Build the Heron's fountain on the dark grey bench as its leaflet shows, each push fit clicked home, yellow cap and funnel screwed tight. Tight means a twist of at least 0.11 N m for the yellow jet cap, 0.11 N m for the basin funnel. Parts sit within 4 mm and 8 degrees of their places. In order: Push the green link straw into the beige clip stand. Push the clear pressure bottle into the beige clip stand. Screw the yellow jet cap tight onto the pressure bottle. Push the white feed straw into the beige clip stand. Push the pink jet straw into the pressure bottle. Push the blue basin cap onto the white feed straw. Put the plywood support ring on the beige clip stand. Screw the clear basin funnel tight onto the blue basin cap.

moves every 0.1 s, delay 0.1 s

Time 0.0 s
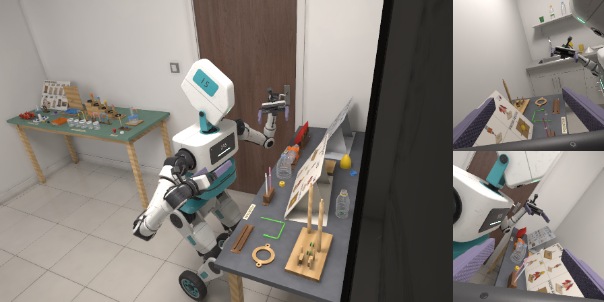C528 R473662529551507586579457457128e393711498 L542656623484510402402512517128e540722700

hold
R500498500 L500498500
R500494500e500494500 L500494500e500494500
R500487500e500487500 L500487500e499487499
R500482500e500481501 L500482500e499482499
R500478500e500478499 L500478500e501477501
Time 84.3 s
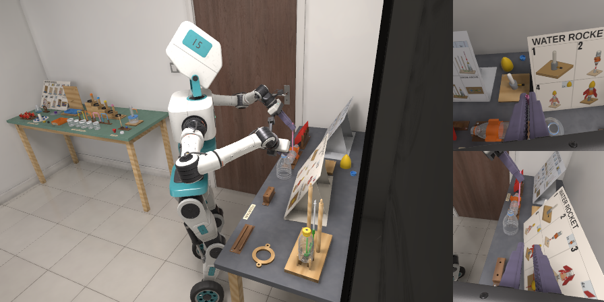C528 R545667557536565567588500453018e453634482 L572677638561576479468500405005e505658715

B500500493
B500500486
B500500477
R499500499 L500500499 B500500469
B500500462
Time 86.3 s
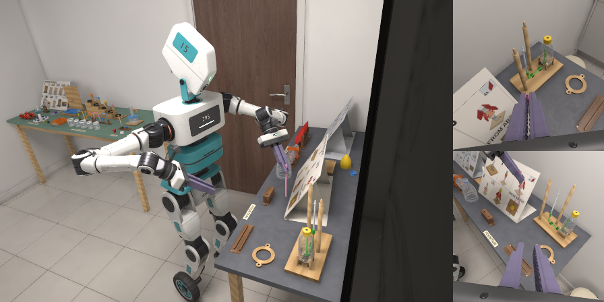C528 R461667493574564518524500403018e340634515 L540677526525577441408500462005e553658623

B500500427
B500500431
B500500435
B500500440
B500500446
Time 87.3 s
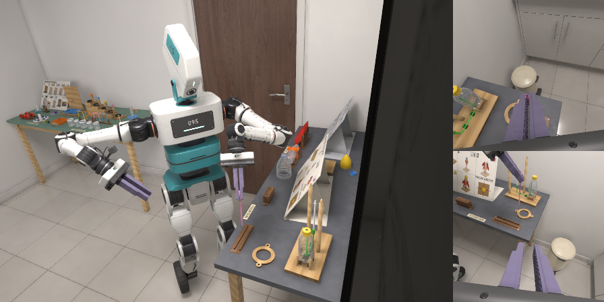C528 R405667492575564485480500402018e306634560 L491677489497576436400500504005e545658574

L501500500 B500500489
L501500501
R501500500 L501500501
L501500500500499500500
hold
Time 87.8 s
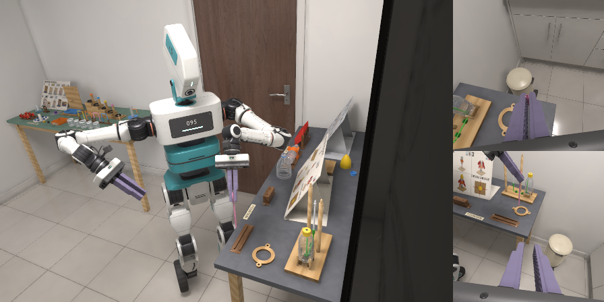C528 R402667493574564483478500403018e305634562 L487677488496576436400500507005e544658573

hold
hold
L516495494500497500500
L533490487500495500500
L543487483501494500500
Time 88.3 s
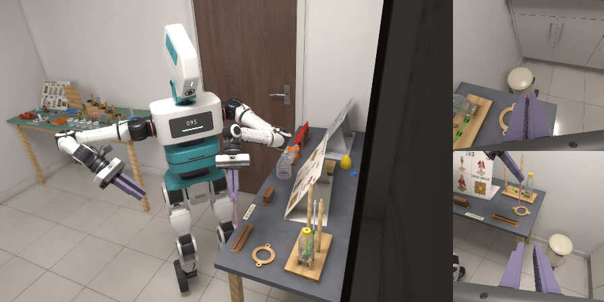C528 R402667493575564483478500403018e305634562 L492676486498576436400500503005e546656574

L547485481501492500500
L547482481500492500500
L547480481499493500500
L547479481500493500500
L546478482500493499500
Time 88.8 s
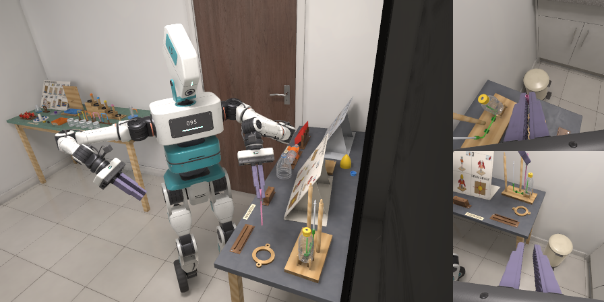C528 R402667493574564483478500403018e305634563 L518666477506577437401499490005e549649575

L545477482499493499500
L545477482499493499500
L546481482499493499500
L544488482499493499500
L534503486499493500500
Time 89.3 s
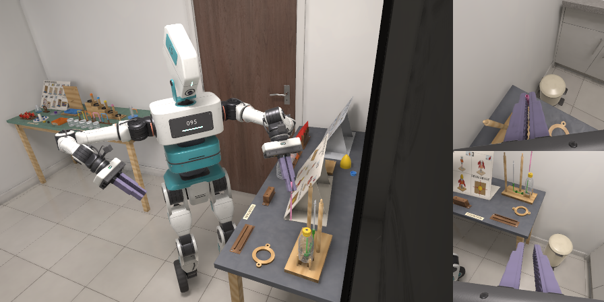C528 R402667493574565483478500403018e305634563 L544655468514577438403500477005e548640573

L521515492499493500500
L510514496
hold
hold
hold
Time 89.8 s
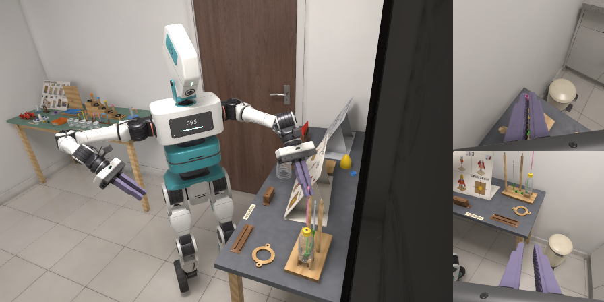C528 R402667493574565483478500403018e305634563 L552659465519577439405500470005e548641572

L500507500500500499500
L500513500
L500514500
L500511501
L500509501
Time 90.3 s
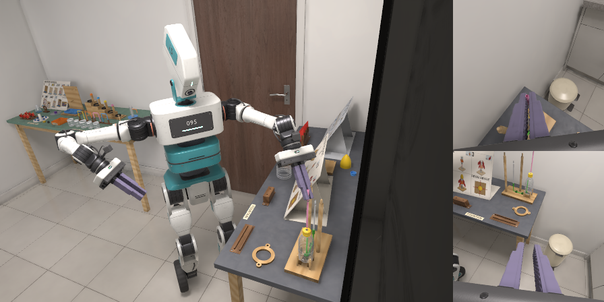C528 R402667493574565483478500403018e305634563 L552664465520576439405501470005e549644574

L500509500
hold
hold
L500500500
hold
L500502500
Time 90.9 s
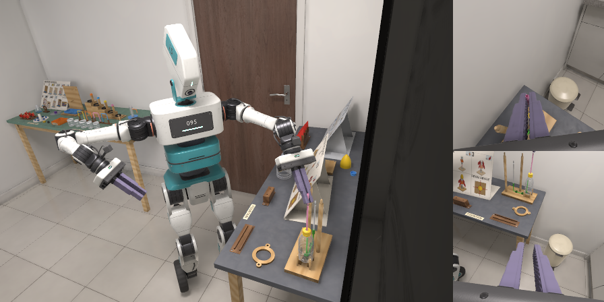C528 R402667493574565483478500403018e305634562 L552667465520576439405501470005e549645574

L500514500
L500526500
L500533500
L500533500
L500530500
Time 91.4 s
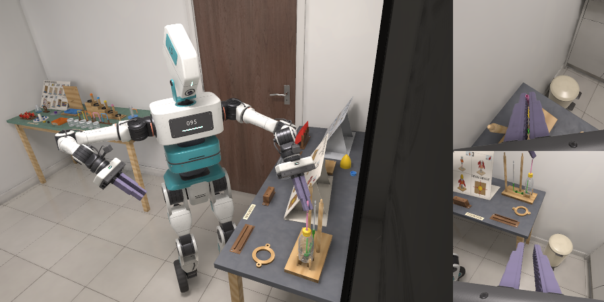C528 R402667493574565483478500403018e305634563 L552678465520577439405501470005e550652576

L500527500
L500524500
L500521500
L500518500
L500515500
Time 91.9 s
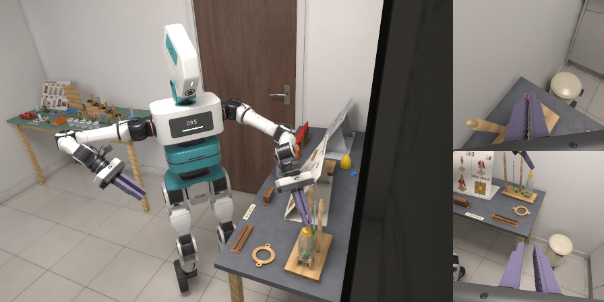C528 R402667493574565483478500403018e305634563 L552692465520576439405501470005e550658578

L500512500
L500511500
L500513501
L500517501
L500518501
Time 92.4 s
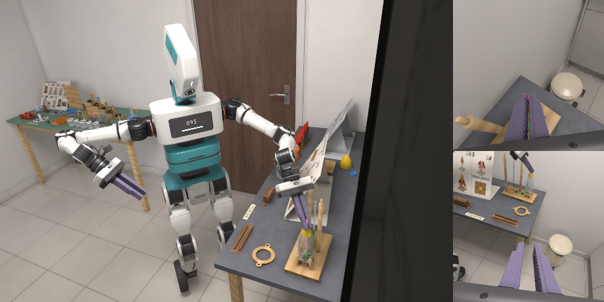C528 R402667494575564483478500403018e305634563 L552695465520575437405500470005e550660580

hold
hold
L500512501
L500506501
L500501500
L500496500
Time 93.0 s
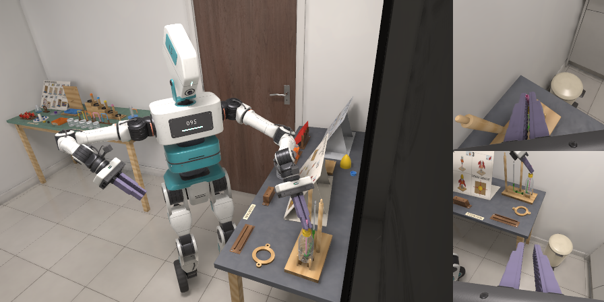C528 R402667493574564483478500403018e305634563 L552695465520576438405500470005e550659579

hold
hold
L499496500
hold
hold
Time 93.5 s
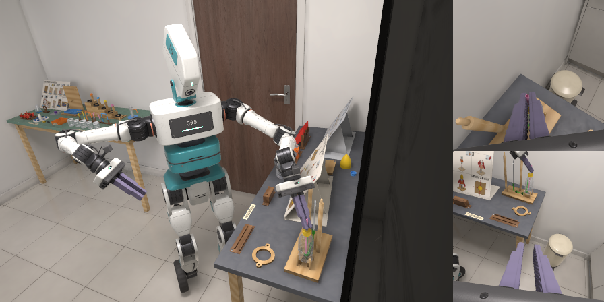C528 R402667493574565483478500403018e305634562 L552694465519577439405500470005e550658579

hold
L500500500
L500502500500500500514
hold
L500501501
hold
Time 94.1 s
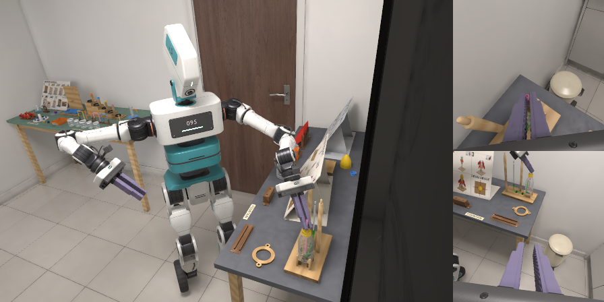C528 R402667493574565483478500403018e305634562 L552695464519576438405500470017e550659579

hold
hold
hold
L498489510
L495477520
L495469526502499502500
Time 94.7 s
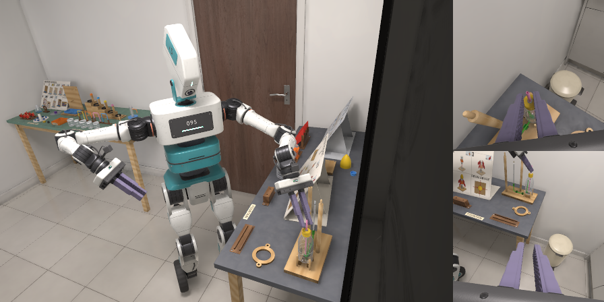C528 R402667493574565483478500403018e305634562 L551690469520576438405500470019e552658582

L498468529504498505500
L506467532504498507500
L516469536505498507500
L524472538505498507500
L528476538505498506500
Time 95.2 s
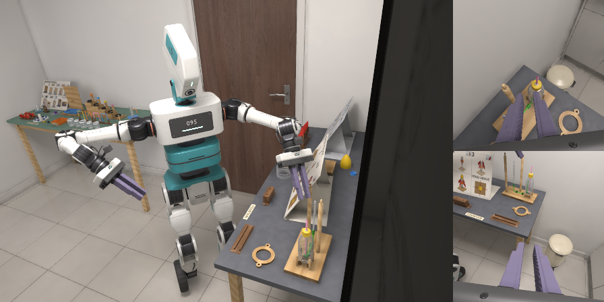C528 R402667493575564483478500403018e305634563 L556673487513582444406492466019e560651591

L531480538504498505500
L534483538504499504500
L536487537504499504500
L537490536503498504533
L538493536503498503500
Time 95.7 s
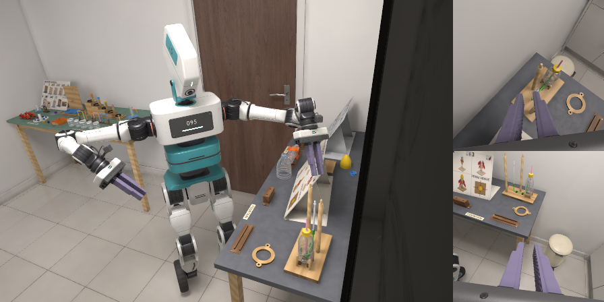C528 R402667493575564483478500403018e305634563 L574664508508586450408486463019e567646606

L538496537503499502500
L538498537502499501500
L538500537502498501500
L538502537502498501500
L538504537502498501500
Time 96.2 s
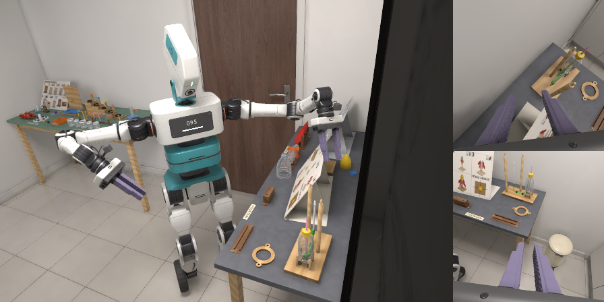C528 R402667493575564483478500403018e305634563 L594664530506588453410485460052e570643623

L538506537502498501500
L537509538502499501500
L536511538502499500500
L535512538502498500500
L533514538501498500500
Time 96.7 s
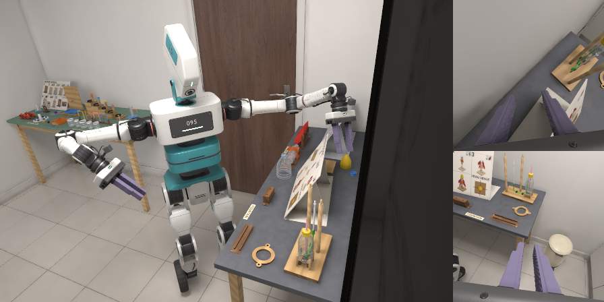C528 R402667493575564483478500403018e305634563 L613668551506590456411485457052e570640636

L532516539501498499500
L532518539501498499500
L531519539501498499500
L529522539
L527524539501498499500
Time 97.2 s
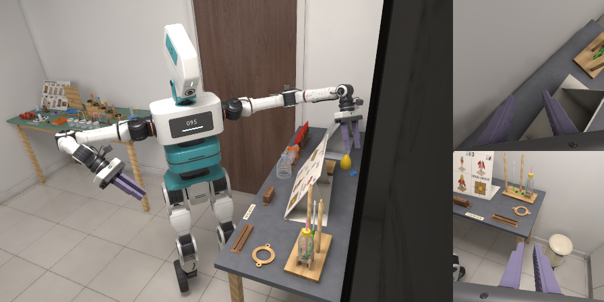C528 R402667493575564483478500403018e305634563 L628677571508590457412486454052e568636646

L525526539501498498500
L523527539501498498500
L521529539500498498500
L518530539500498498500
L515529536500498497500
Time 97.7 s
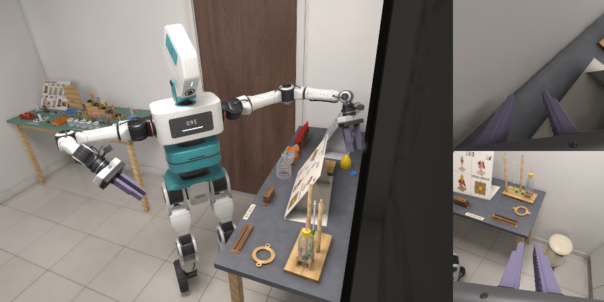C528 R402667493575564483478500403018e305634563 L640693593512590458413489451052e565631654

L512528531500498497500
L510526527501498498500
L508525524501498498500
L506525523500499498500
L505525522500499498500
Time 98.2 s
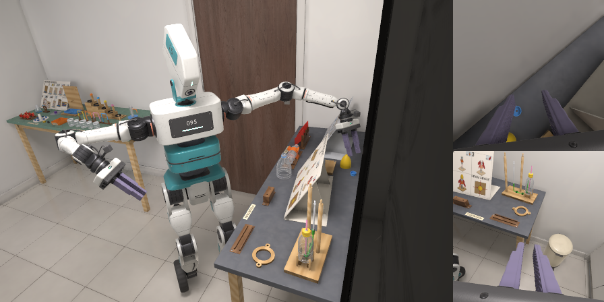C528 R402667493575564483478500403018e305634563 L646709611518589459415493448052e564630657

L504527521500498497500
L503528520500498497500
L503529518500498497500
L503530515500498496500
L503529508500497496500
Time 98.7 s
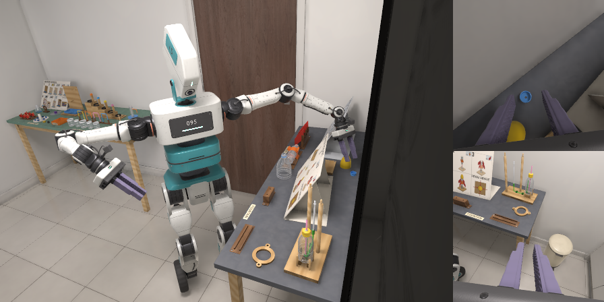C528 R402667493575564483478500403018e305634563 L647725621524588459416498445052e564633657

L503526503499497496500
L502516501
hold
hold
hold
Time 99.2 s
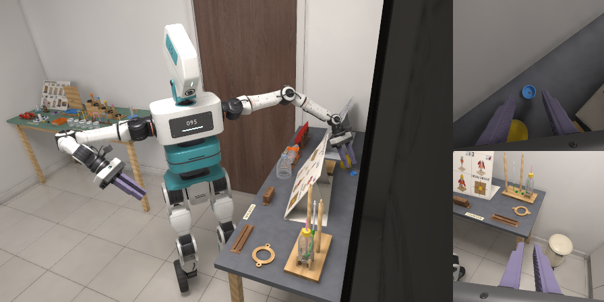C528 R402667493574565483478500403018e305634563 L648732622529587459418500443052e565635656

L503510495
L506519490
L506520488501500500500
L505516492
L504513494
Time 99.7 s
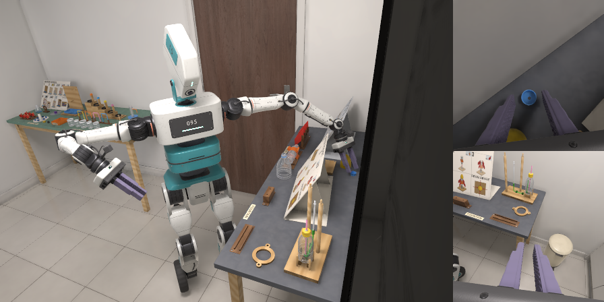C528 R402667493574565483478500403018e305634563 L651740618528587460418500443052e567643648

L504512494
L502508496
hold
hold
hold
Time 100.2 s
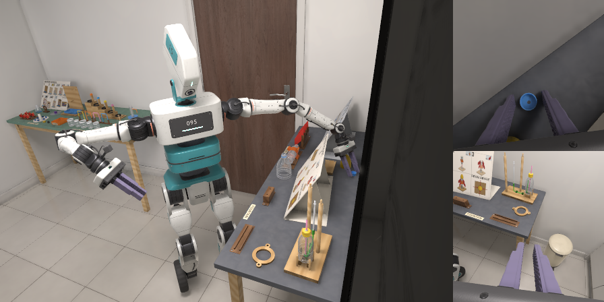C528 R402667493574564483478500403018e305634563 L652743616529587460418501443052e567646645

L501500500500500500493
hold
hold
hold
L500500500500499500493
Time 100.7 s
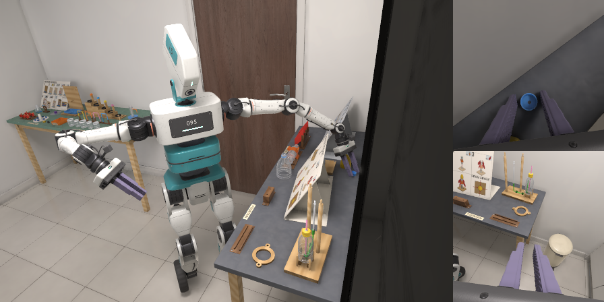C528 R402667493574565483478500403018e305634563 L652743616529587460418501443045e567647645

hold
L500500500500500500493
hold
L500500499500500500493
hold
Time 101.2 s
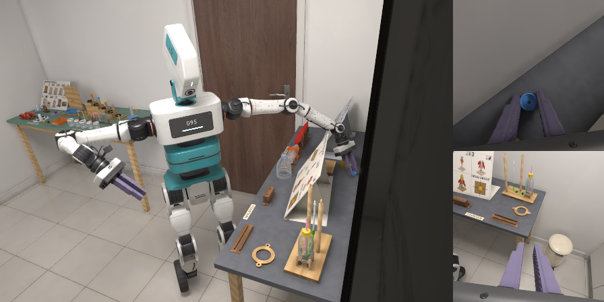C528 R402667493574565483478500403018e305634563 L652743616529587460418501443030e567646645

hold
hold
L500486501500500500493
L499471500499500500504
L497463497498501503500
L494464492498503507500
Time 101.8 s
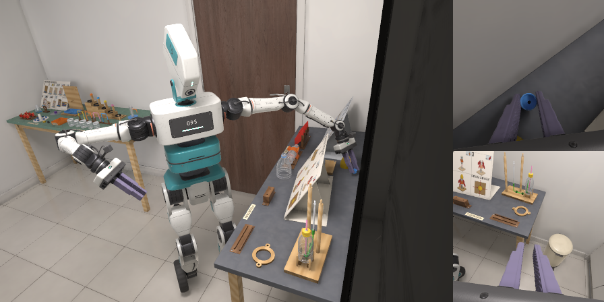C528 R402667493574565483478500403018e305634562 L652735616529587459418500442029e566640651

L491467486498503509500
L487470479497502509500
L485473475497502508500
L484475473498503506500
L483475471498503505500
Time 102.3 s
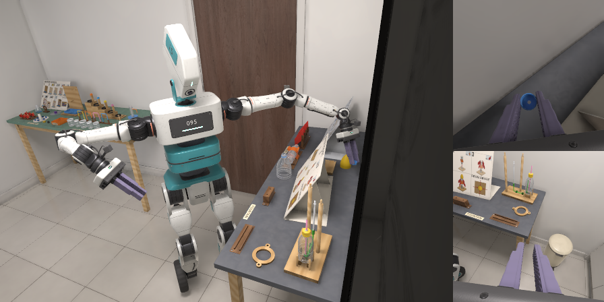C528 R402667493574565483478500403018e305634562 L646717606514588454417485447029e566637652

L482475469498502505500
L479473466498502505500
L477472462498502504500
L476472461498502504500
L475472461498502503500
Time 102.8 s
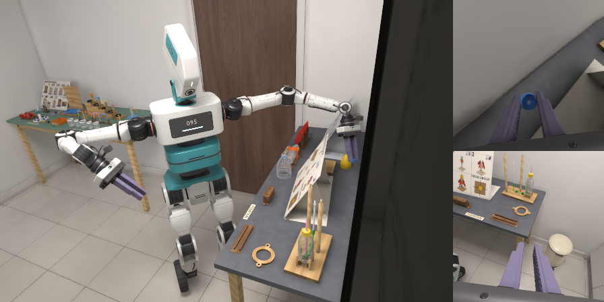C528 R402667493574565483478500403018e305634562 L635703587505587451416477451029e566635653

L474473461498502503500
L475473460498502502500
L474474460498502502500
L473475460
L473476461499502501500
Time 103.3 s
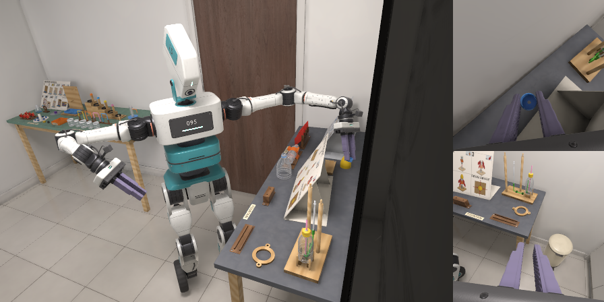C528 R402667493574565483478500403018e305634562 L622688564500586448416472454029e567636649

L472477460
L472478460499502500500
Re500501500 L471479460499502500500e504500478
L470480461499502500500
L470481460499502499500
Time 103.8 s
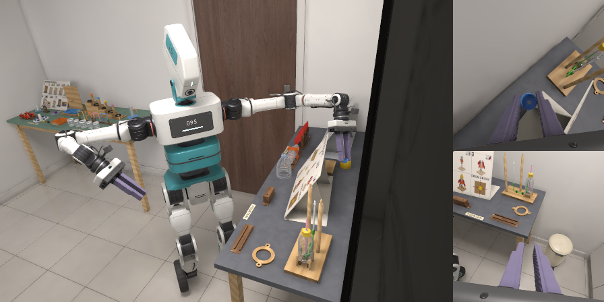C528 R402667493574564483478500403018e305634562 L607675542498585447414471457029e569637637

L469484460500502498500
L468485460500502498500
L468488460500502497500
Re500501500 L467490461500502496500e497496468
L466495461500502496500e495495467
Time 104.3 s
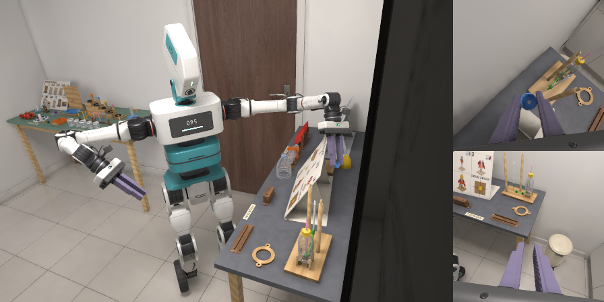C528 R402667493574565483478500403018e305634562 L591667519500585448412476460029e570637620

L466498461500502495500e494497466
L466505462501503494500e492500466
L466511464501503493500e490499466
L468520468502503492500
L472526474502504490500
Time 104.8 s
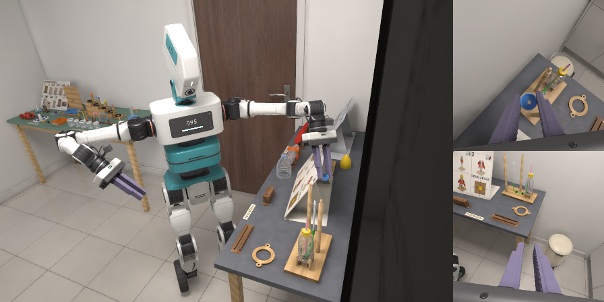C528 R402667493574565483478500403018e305635562 L572670498507586450408487464029e566636601

L481529483502504490500
L491527491502503492500
L497516497501502496500
hold
hold
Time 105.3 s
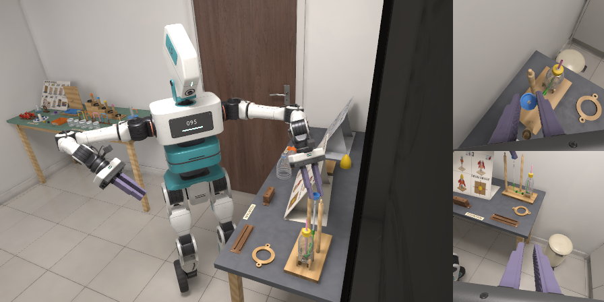C528 R402667493574565483478500403018e305635562 L566682491516587453405501469029e564639596

hold
L500505499
L499509499
L499510500
L500508500501500500500
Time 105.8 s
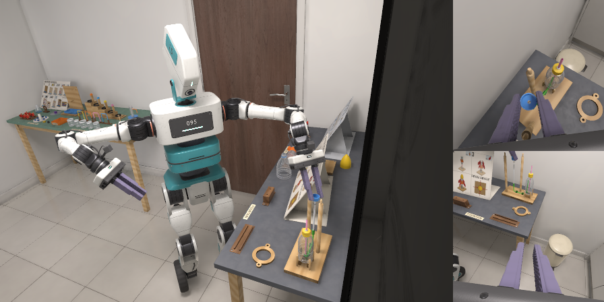C528 R402667493574565483478500403018e305635562 L565684491516587453405501469029e564640596

L500508500
L500507500
L500504500
hold
hold
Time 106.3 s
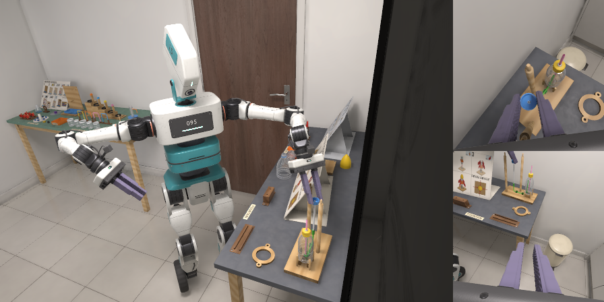C528 R402667493574565483478500403018e305635562 L566687491516587454405501469029e564641596

L500503500
L500507500
L500509500
L500512501
L501516501
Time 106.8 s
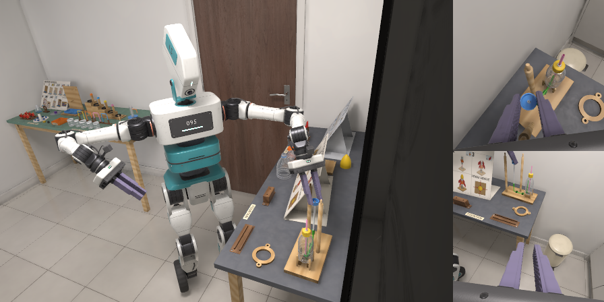C528 R402667493575564483478500403018e305635562 L565688491516586452405501469029e564642596

L501518501
hold
hold
hold
L501513502
L501507502
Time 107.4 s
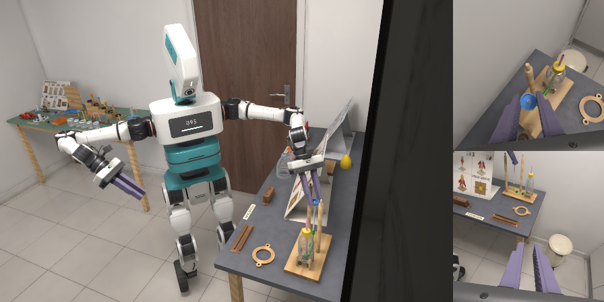C528 R402667493575564483478500403018e305635562 L565688491516586452405501469029e564642596

L501501501
L500496500
L500495500
hold
hold
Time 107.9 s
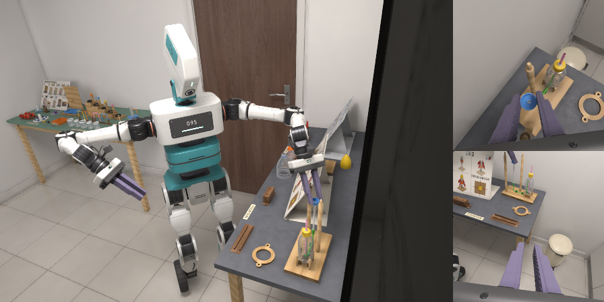C528 R402667493574565483478500403018e305635562 L566688491516587454405501469029e564641596

hold
L500500500500500500490
L500502500500500500513
hold
hold
hold
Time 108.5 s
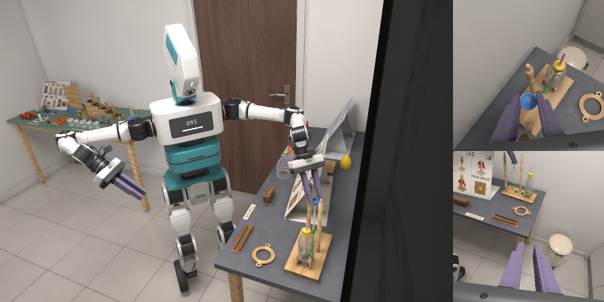C528 R402667493574565483478500403018e305635562 L566688491516587454405501469029e564641596

hold
hold
hold
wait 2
L498487507
L495474514
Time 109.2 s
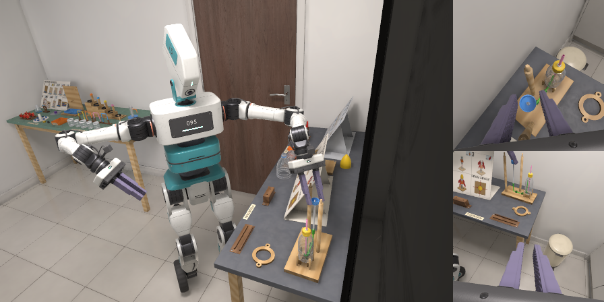C528 R402667493574565483478500403018e305635562 L565688491516587454405501469042e564641596

L492464516500502499500
L488464512502505498540
L476477497503509497540
L463494483503512496540
L458512484502511497540
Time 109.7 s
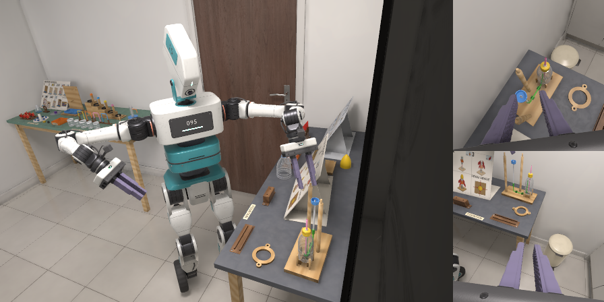C528 R402667493574565483478500403018e305635562 L556672494514588454402505479043e564636596

L457524492500510499540
L460532499498509501540
L464537503497508502500e502513504
Re500497500 L467541505497507502500e504517507
L470542505497507502500e502520507
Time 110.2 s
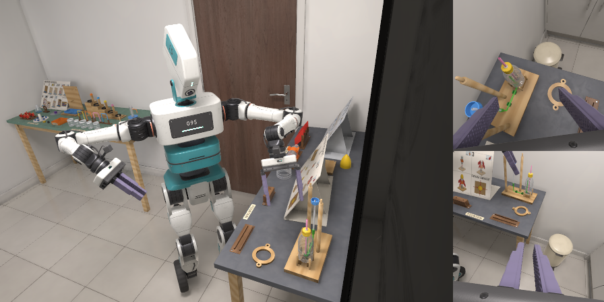C528 R402667493575564483478500403018e305634562 L533690491506587450400506497114e562643592

L473543505496506503500
L476545504496506503500
L478546502496506503500
L479547499495506502500
L481547496494506502500
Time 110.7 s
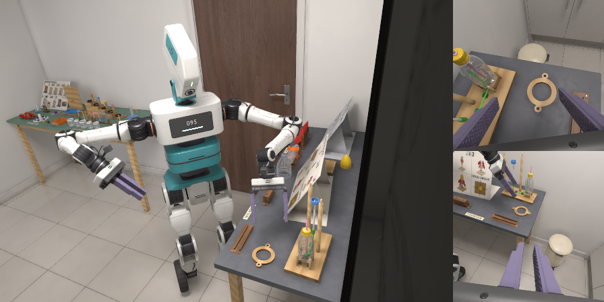C528 R402667493574565483478500403018e305634562 L519715492497582443400502509114e561655594

L484544493494506503500
L488537491494506502500
L492528491495505502500
L496515494497502501500e497506499
hold
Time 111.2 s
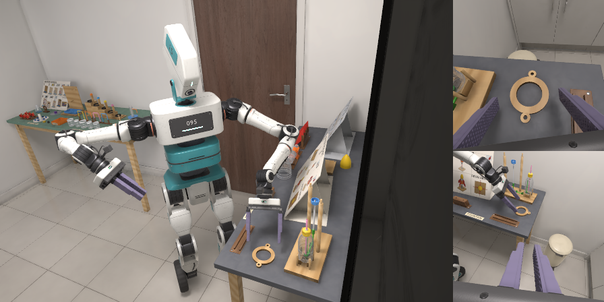C528 R402667493574565483478500403018e305634562 L514733488489577437402500517114e557665594

L500499499
L500500500500500500500
L500501499
L499509493500501500500
L498517487
L497517487
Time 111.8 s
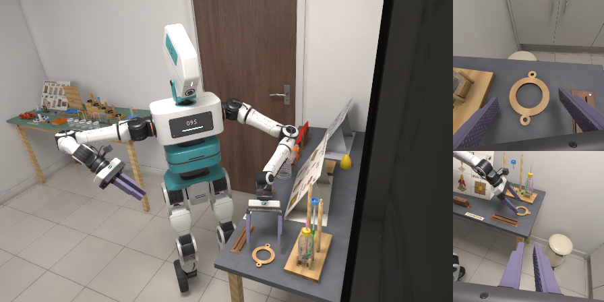C528 R402667493574565483478500403018e305634563 L513735486488576437402500518114e555667592

L498513489
L498512490
L498511491
L499506495
hold
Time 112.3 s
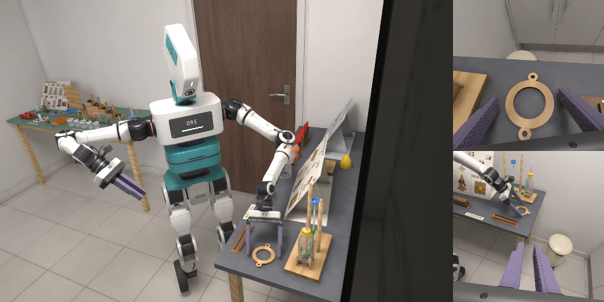C528 R402667493574565483478500403018e305634562 L512742480488577437402500518114e551669588

L500500500
hold
L500500500500500500493
hold
hold
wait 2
